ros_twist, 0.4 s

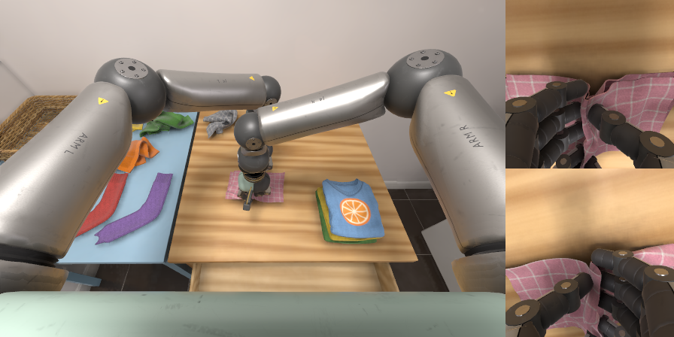R 458 -7 839, 12 -2 -99, 15 99 0, 0, tips 0 -6 142, 23 11 146, 0 12 147, -23 9 146. L 545 -16 841, -13 1 -99, -14 -99 0, 2, tips 0 7 142, 23 -11 147, 0 -13 147, -23 -9 147. Base. Head 0 54. Camera 129 -1 1446, 58 0 -82, 0 -100 0

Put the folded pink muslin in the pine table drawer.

right_twist: {linear: {x: -0.001, y: 0.000, z: 0.052}, angular: {x: -0.02, y: -0.03, z: 0.00}}
right_gripper: {position: 0.000}
right_thumb: {thumb_x: 0.000, thumb_y: 0.004, thumb_z: 0.000}
right_index: {index_x: 0.000, index_y: 0.000, index_z: 0.000}
right_middle: {middle_x: 0.000, middle_y: 0.000, middle_z: 0.000}
right_ring: {ring_x: 0.000, ring_y: 0.000, ring_z: 0.000}
left_twist: {linear: {x: 0.002, y: 0.001, z: 0.050}, angular: {x: 0.00, y: 0.04, z: 0.01}}
left_gripper: {position: 0.000}
left_thumb: {thumb_x: 0.000, thumb_y: -0.002, thumb_z: -0.002}
left_index: {index_x: 0.000, index_y: 0.000, index_z: 0.000}
left_middle: {middle_x: 0.000, middle_y: -0.003, middle_z: 0.001}
left_ring: {ring_x: 0.000, ring_y: 0.000, ring_z: 0.000}
cmd_vel: {linear: {x: 0.000, y: 0.000}, angular: {z: 0.000}}
head: {pan: 0.00, tilt: 0.00}
